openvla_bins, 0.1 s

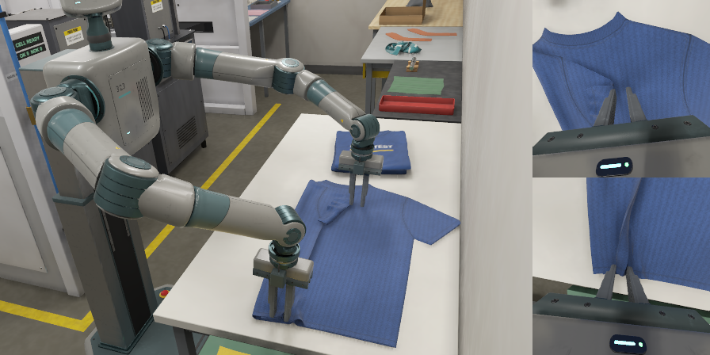R 34 325 1155, -3 86 51, 94 19 -27, 24. L 293 76 1550, 1 86 51, 94 15 -29, 24. Base. Camera 1687, -7 -87 -49

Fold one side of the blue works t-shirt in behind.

131 127 126 128 130 125 49 135 127 125 128 129 127 47 128 128 128
